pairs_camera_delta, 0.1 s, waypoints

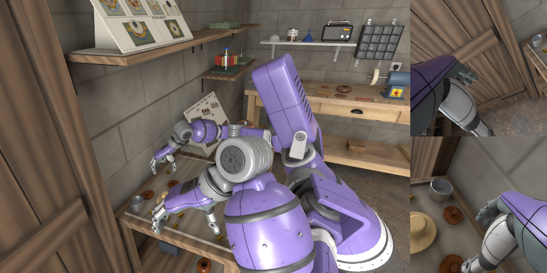R -191 158 1044, 2 87 49, -99 7 -8, 73, tips 15 3 124, 23 91 126, 6 91 125, -10 40 66. L -34 186 470, 2 87 49, 98 9 -20, 96, tips 15 12 123, 21 -106 124, 4 -106 125, -13 -107 122. Base. Camera 1592, -2 -87 -49

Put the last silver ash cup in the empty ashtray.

R: position x=-1 y=-6 z=-6 grip=+1 thumb thumb_x=+0 thumb_y=+0 thumb_z=+0 index index_x=+0 index_y=-1 index_z=+0 middle middle_x=+0 middle_y=+0 middle_z=+0 ring ring_x=+0 ring_y=+0 ring_z=+0 | L: position x=+0 y=+0 z=+0 rotation rx=+0.0 ry=-0.1 rz=+0.0 | base forward=+1 left=+0 turn_left=+0.0
